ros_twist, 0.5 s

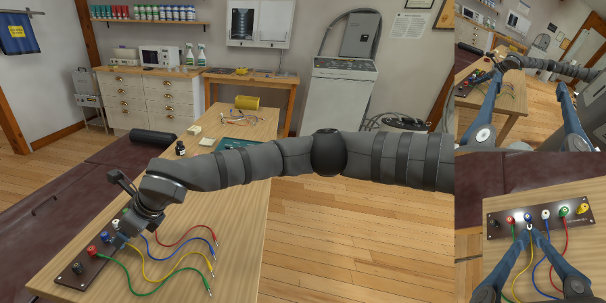R 614 227 31, 43 38 -82, 66 -75 0, 4. L 290 316 299, 54 -84 -7, -80 -54 28, 124. Camera 174 234 484, 71 -51 -48, -57 -82 3

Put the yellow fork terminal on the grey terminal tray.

right_twist: {linear: {x: 0.011, y: -0.070, z: 0.144}, angular: {x: 0.00, y: 0.01, z: -0.19}}
right_gripper: {position: 0.000}
left_twist: {linear: {x: 0.000, y: 0.000, z: 0.000}, angular: {x: 0.00, y: 0.00, z: 0.00}}
left_gripper: {position: 0.124}
